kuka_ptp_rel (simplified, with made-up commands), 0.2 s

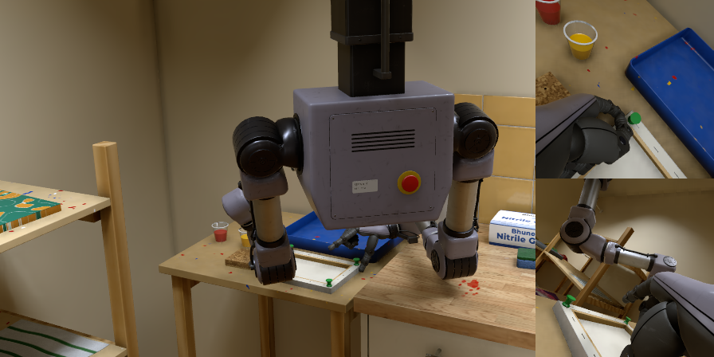R joints 11 3 92 85 -99 -75, 416 -47 54, -11 67 -73, -6 73 68, 73, tips 17 -14 122, 26 104 125, 5 44 74, -11 40 66, -27 37 59. L joints 18 -7 92 24 -92 48, 528 93 43, -25 -79 -56, -77 -19 61, 0, tips 33 -78 94, 27 -113 120, 5 -40 64, -11 -38 59, -27 -36 54. Torso joints 591. Base. Camera -1398 396 837, 95 -12 -29, -14 -99 -4

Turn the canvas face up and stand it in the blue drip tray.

R: PTP_REL {A1 -0.14, A2 0.30, A3 0.63, A4 0.73, A5 0.18, A6 0.49}
R: GRIP(69.5)
R: SET_thumb({thumb_x -1.0, thumb_y 1.0, thumb_z 0.1})
L: PTP_REL {A1 0.18, A2 -0.06, A3 0.46, A4 -0.05, A5 -0.58, A6 0.29}
L: SET_index({index_x 0.0, index_y 1.1, index_z 0.2})
